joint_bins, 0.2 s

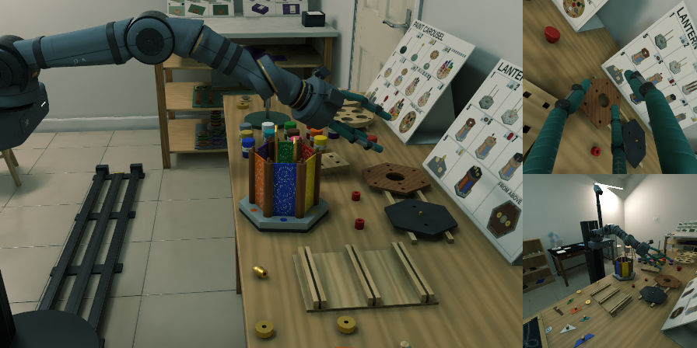R joints 45 -44 73 47 86 10 -6, 931 -81 932, 86 13 -49, 48 9 87, 75. Torso joints 731. Base. Camera 561 -1157 1360, 9 90 -43, 99 -10 0

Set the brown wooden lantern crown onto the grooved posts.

107 149 152 100 131 128 129 148 128 128 128 128
